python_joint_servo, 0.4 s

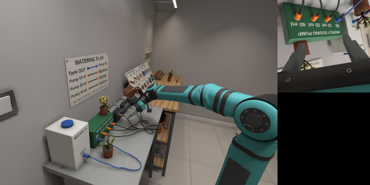R joints 62 -6 113 59 77 -102, 476 -384 995, 77 33 -55, -40 92 0, 76. Camera 435 368 1420, -4 -93 -35, -100 2 6
arm.servo_j([1.082, -0.110, 1.977, 1.029, 1.344, -1.783])
arm.gripper.move(0.076)

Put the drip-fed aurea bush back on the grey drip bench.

arm.servo_j([1.075, 0.122, 1.681, 0.994, 1.574, -1.849])
